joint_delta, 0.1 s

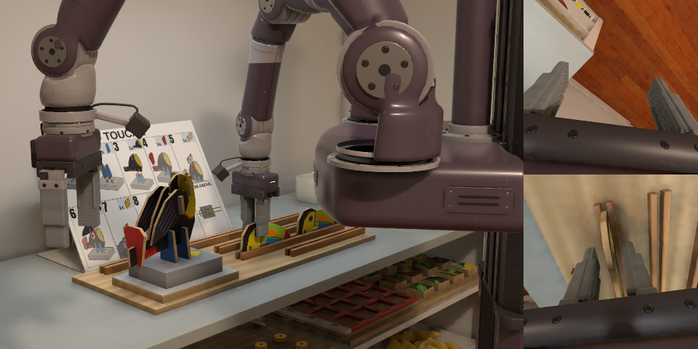R joints 47 42 42 79 -1 17 78, 317 -468 850, 0 0 -100, 82 -57 0, 30. L joints -2 26 22 98 0 34 2, 452 174 1018, 0 0 -100, 0 100 0, 94. Torso joints 801. Base. Camera 73 1065 1267, 15 -97 -19, -99 -15 0

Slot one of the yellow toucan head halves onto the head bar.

R500500499500500502500470 B500500500
